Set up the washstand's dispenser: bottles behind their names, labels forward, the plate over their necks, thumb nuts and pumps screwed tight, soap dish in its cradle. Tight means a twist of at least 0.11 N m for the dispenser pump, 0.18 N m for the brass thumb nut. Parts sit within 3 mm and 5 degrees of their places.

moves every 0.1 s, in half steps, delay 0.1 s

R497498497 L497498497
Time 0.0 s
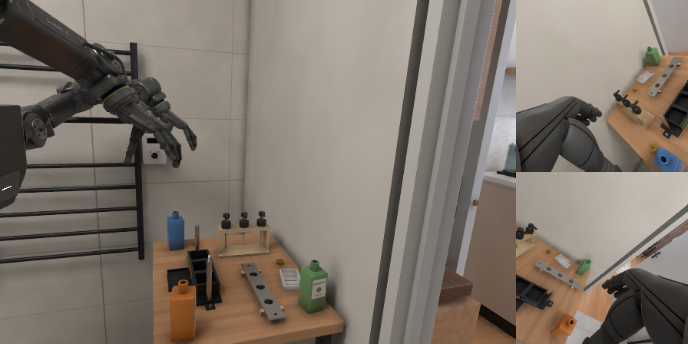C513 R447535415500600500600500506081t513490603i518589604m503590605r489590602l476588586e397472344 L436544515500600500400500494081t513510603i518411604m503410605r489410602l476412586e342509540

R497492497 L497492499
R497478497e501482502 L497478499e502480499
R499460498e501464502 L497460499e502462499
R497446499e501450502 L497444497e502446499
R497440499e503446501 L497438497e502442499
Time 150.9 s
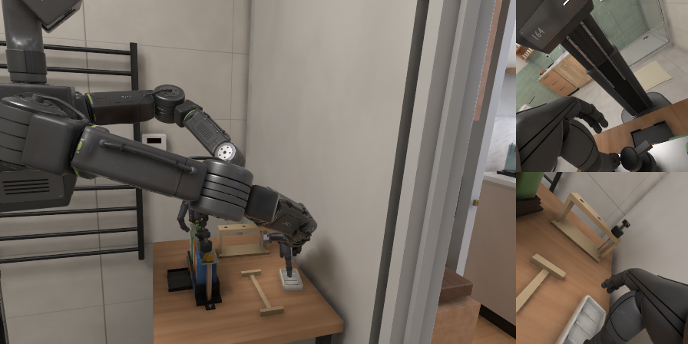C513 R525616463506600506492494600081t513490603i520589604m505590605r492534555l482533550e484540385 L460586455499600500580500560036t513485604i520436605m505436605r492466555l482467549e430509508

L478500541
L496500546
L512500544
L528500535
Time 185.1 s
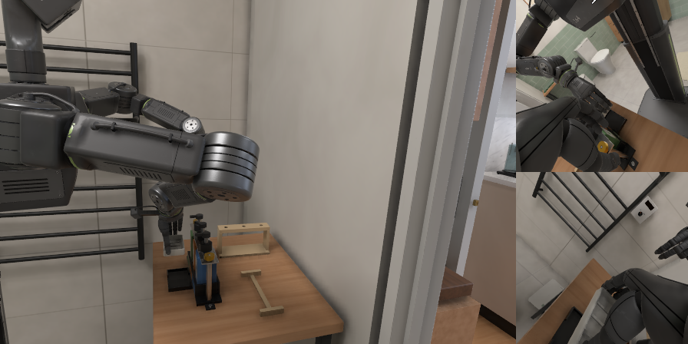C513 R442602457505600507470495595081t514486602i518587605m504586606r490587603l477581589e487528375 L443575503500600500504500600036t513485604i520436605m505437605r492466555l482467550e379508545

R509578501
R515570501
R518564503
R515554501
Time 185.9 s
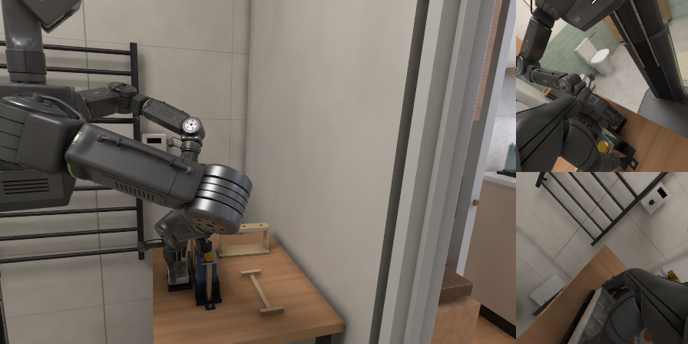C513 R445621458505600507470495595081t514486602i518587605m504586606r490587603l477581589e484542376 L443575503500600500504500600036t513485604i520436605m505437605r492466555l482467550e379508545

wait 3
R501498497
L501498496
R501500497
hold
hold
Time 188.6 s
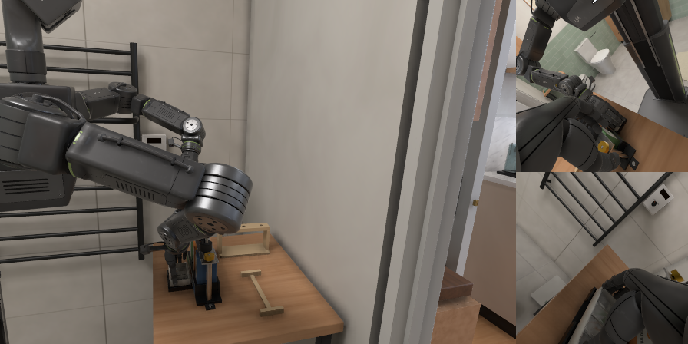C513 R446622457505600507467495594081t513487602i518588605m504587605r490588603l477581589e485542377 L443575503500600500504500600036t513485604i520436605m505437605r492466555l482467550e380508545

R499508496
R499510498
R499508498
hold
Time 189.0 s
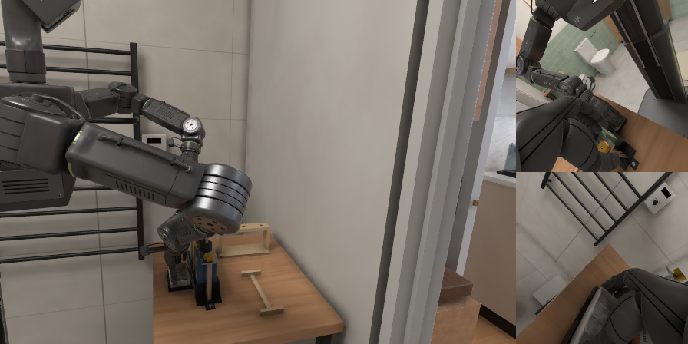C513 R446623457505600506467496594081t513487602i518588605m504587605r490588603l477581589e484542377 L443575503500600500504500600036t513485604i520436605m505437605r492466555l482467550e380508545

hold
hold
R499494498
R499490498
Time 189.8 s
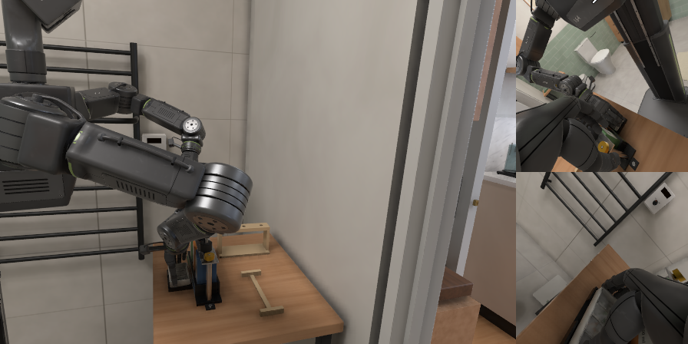C513 R446622457505600506467496594081t512487602i518588605m504587605r490588603l477581589e485542377 L443575503500600500504500600036t513485604i520436605m505437605r492466555l482467550e380508545

R497510499t498514502i499484503
R497510499
R497508499
hold
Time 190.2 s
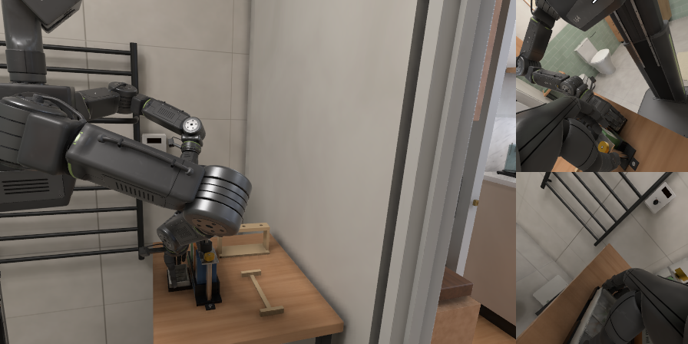C513 R445624457504600506467495594081t513487602i518588605m504587605r490588603l477581589e484543377 L443575503500600500504500600036t513485604i520436605m505437605r492466555l482467550e380508545

hold
hold
Rt499507502i500492502m500493501r500498500
Rt501500500i501500500m501500500r501500500
Rt500499500i500501500m500501500r500501500l500501500
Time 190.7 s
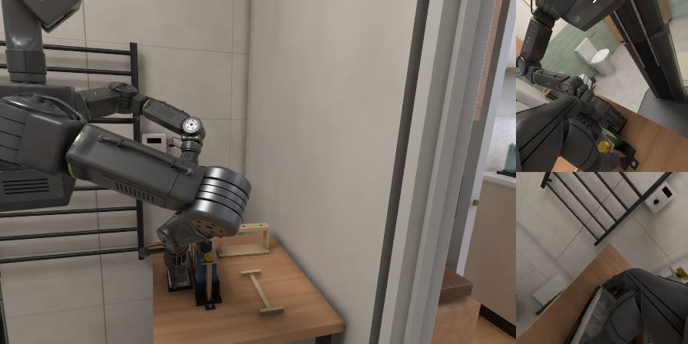C513 R445624457504600506467496594081t513486602i517588604m503587605r490587603l477581589e484543377 L443575503500600500504500600036t513485604i520436605m505437605r492466555l482467550e380508545

Ri500501500m500502500r500502499l500502499
R499500498t500499500i500501500m500502500r500503499
R499500498t500499499i500502499m500503499r500504498l500503498
Rt501495497i500506497m500508496r500508495l499512493
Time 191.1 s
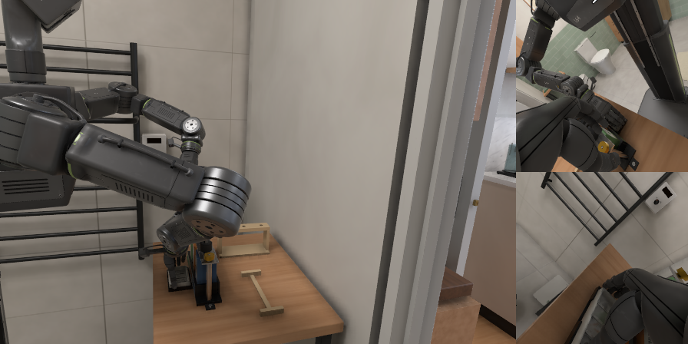C513 R445624457504600506467495594081t512484601i517590604m504590605r490590602l477581589e484543377 L443575503500600500504500600036t513485604i520436605m505437605r492466555l482467550e380508545

Ri500510495m500508495r500507495l500512493
Rt500497498i500510494m500505497r500506496
Rt500500499i500507496r500502499
Rt500501500i500503498l499503498
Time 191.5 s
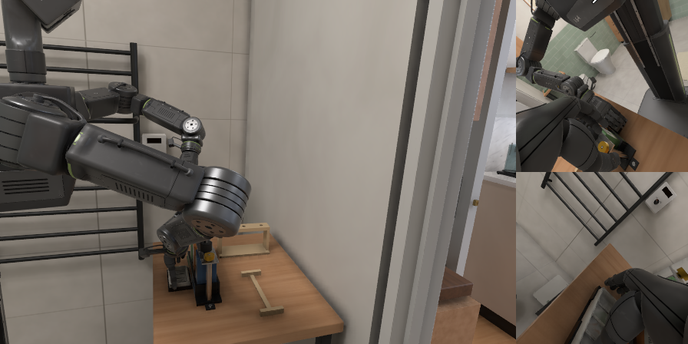C513 R445624457504600506467495594081t513480599i517597601m504597601r490598597l477593582e484543377 L443575503500600500504500600036t513485604i520436605m505437605r492466555l482467550e380508545

hold
R495490497
R490474495
R478452490
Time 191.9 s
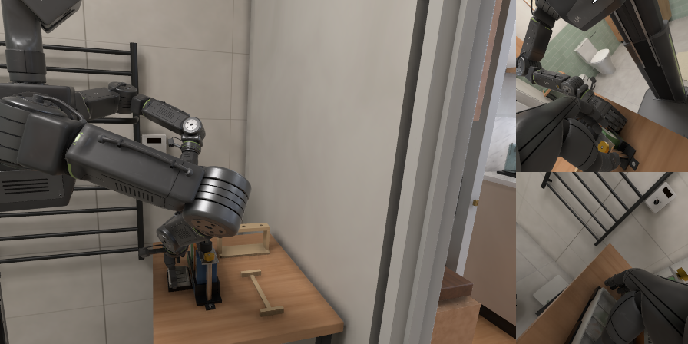C513 R445624457504600506467495594081t513481599i517596601m504598601r490598597l476595580e484543377 L443575503500600500504500600036t513485604i520436605m505437605r492466555l482467550e380508545

R464432486e510470491
R460422486t500506503i500488504m500494503r500496503l500490507e510466492
R464426486t500511505i500483504m500489504r500490505l500491506e510464497
R482422483t500511505i501486502m500488503r500488504l501489506e511450490
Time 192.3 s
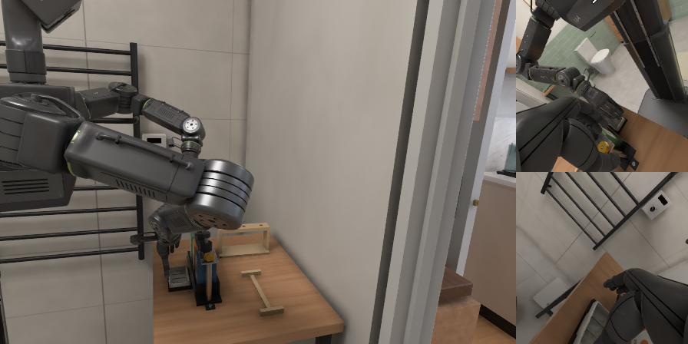C513 R440614455505600507467495594081t513484600i517588605m504594603r490596599l476590584e485540376 L443575503500600500504500600036t513485604i520436605m505437605r492466555l482467550e380508545

R501410477i501490500m500489502r500489502l501491505e514426479
R523394461498500501500t500507502i500490500m500490501r500489501l500489504e514394458
R540384443t500507501i500488500m500487501r500487500l500489502e505368431 Le504498499
R557386423497500503500t500506500i500489500m500488500r500488500l500490501
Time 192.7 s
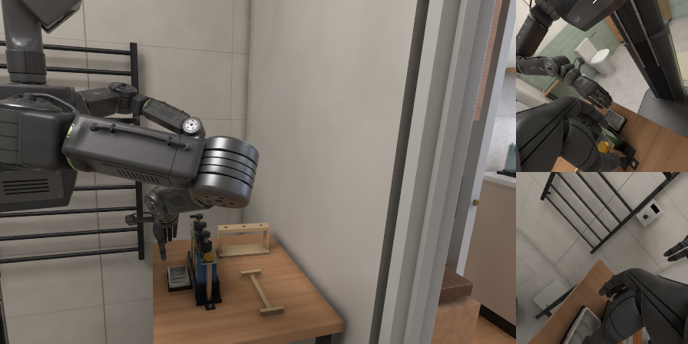C513 R441600452505600506467496594068t513495605i518572606m504579605r490580602l477575591e487530373 L443575503500600500504500600036t513485604i520436605m505437605r492466555l482467550e380508545

R569392408495500504500t500509500i500496500m500488500r500489500l500495500e473356383
R581402398493502504500t500510500i500496500m500489500r500489500l500496500e452388360
R586410394t500510500m500495500r500495500l500496500e434444336
R587424392496502506500t500510500m500496500r500495500e422502330 L497500499
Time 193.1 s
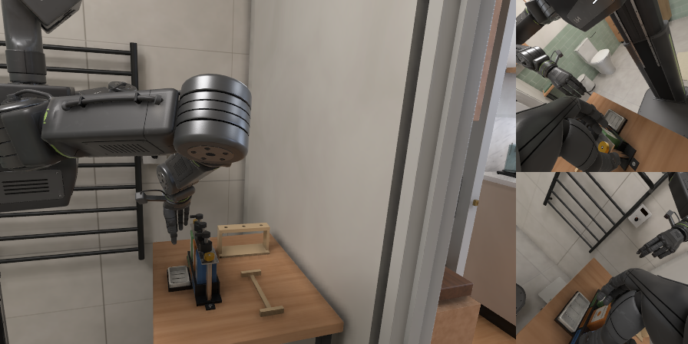C513 R452584438504600503468498595045t513506605i518563606m504564606r490565602l477566592e485509356 L443575503500600500504500600036t513485604i520436605m505437605r492466555l482467550e380507545

R587438392496500506500t500509500e416536344
R575460402496498506500t500503499i500496499m500497499e425538379
R558484420t500501500i500499500m500499500
R539500445497498503500t500502500
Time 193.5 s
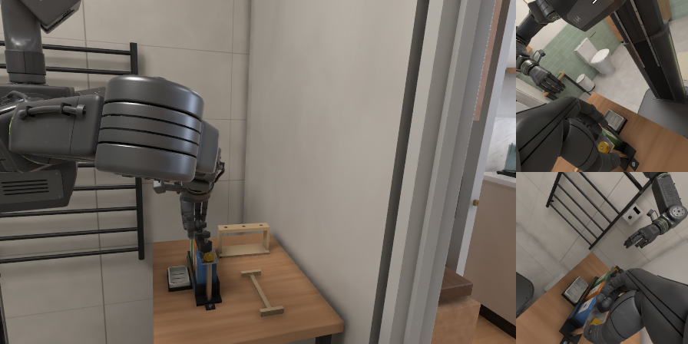C513 R465575422501600501468499595033t513515605i518560605m504561605r490562602l477564592e473510331 L443575503500600500504500600036t513485604i520436605m505437605r492466555l482467550e380507545

hold
Ri500501500
hold
R501500497500500500500
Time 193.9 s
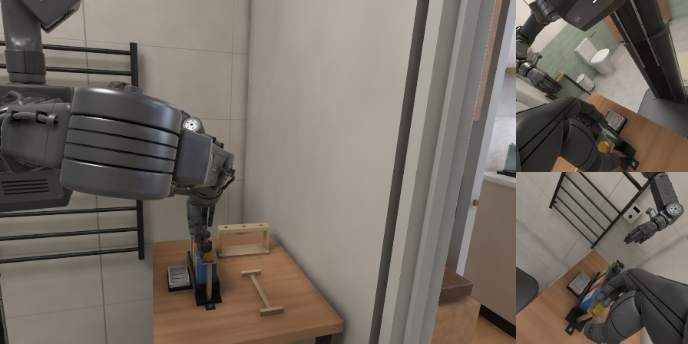C513 R469575417500600500468500595032t513517605i518561606m504561606r490562602l477564592e468513325 L443575503500600500504500600036t513485604i520436605m505437605r492466555l482467550e380507545

hold
hold
hold
hold
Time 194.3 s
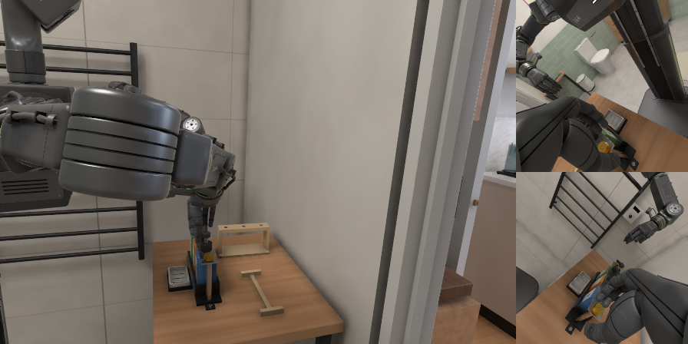C513 R469576417500600500468500595032t513517605i518562606m504561606r490562602l477564592e468513325 L443575503500600500504500600036t513485604i520436605m505437605r492466555l482467550e380507545

hold
hold
hold
hold
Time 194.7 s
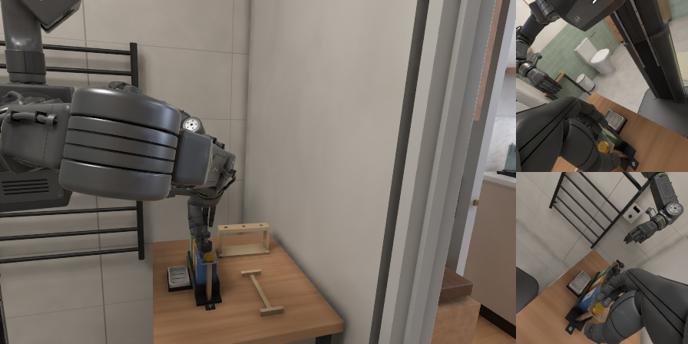C513 R469576417500600500468500595032t513517605i518562606m504561606r490562602l477564592e468513325 L443575503500600500504500600036t513485604i520436605m505437605r492466555l482467550e380507545

hold
hold
hold
hold
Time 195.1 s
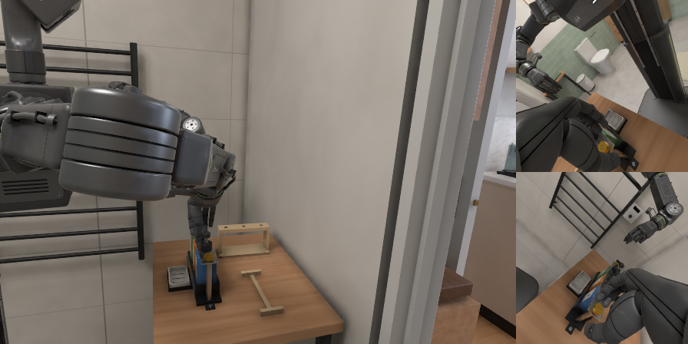C513 R469576417500600500468500595032t513517605i518562606m504561606r490562602l477564592e468513325 L443575503500600500504500600036t513485604i520436605m505437605r492466555l482467550e380507545

done
